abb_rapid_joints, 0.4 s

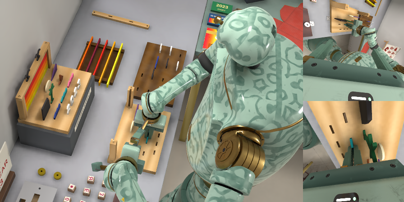R joints 11 23 -51 106 59 -114 5, 281 -122 16, 0 0 -100, 100 -10 0, 4. L joints 32 62 -40 128 125 -75 60, 314 140 298, -9 -77 -64, -7 -63 77, 110. Torso joints 467. Base. Camera 269 944 1628, 1 -61 -80, -99 -13 9
T_ROB_R: MoveAbsJ [10.8,23.1,-50.5,105.8,58.8,-113.9,5.3], vmax, fine, tool0;
T_ROB_R: g_MoveTo 4.1;
T_ROB_L: MoveAbsJ [32.1,62.2,-40.1,127.7,124.7,-75.1,60.4], vmax, fine, tool0;
T_ROB_L: g_MoveTo 110.0;
Set_torso [466.8];
Set_base [0.0,0.0,0.0];

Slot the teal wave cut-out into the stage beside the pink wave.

T_ROB_R: MoveAbsJ [10.8,23.1,-50.6,105.5,58.6,-113.4,5.0], vmax, fine, tool0;
T_ROB_R: g_MoveTo 22.1;
Set_base [-0.1,0.0,0.0];
